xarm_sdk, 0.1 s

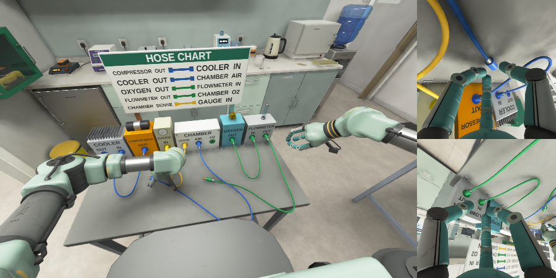R 496 -433 1027, 51 29 -81, -34 93 12, 18, tips 0 -34 147, 7 4 147, -8 4 147. L 512 171 885, 35 48 -81, -88 46 -12, 18, tips 0 34 147, 8 -4 147, -8 -4 147. Base. Camera 106 -15 1485, 70 -11 -70, -15 -99 0
right.set_servo_cartesian([496.1, -433.4, 1026.8, 171.3, 35.5, -165.0])
right.set_gripper_position(106)
right.move_thumb(0.0, -33.7, 146.7)
right.move_index(7.4, 3.9, 146.9)
right.move_middle(-7.6, 3.8, 146.9)
left.set_servo_cartesian([512.2, 171.2, 885.0, -171.8, 35.6, -112.5])
left.set_gripper_position(107)
left.move_thumb(0.0, 33.7, 146.6)
left.move_index(7.6, -4.1, 147.1)
left.move_middle(-7.6, -3.9, 146.8)
base.move(0.0, 0.0, 0.0)

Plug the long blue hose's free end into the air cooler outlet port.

right.set_servo_cartesian([496.1, -433.3, 1027.0, 171.3, 35.5, -165.0])
right.set_gripper_position(101)
right.move_thumb(0.0, -34.4, 146.7)
right.move_index(7.4, 4.2, 146.7)
right.move_middle(-7.7, 4.4, 147.4)
left.set_servo_cartesian([511.6, 170.6, 869.6, -171.7, 35.6, -113.7])
left.set_gripper_position(104)
left.move_thumb(0.0, 34.3, 146.0)
left.move_index(7.2, -4.1, 146.1)
left.move_middle(-7.1, -4.1, 146.1)
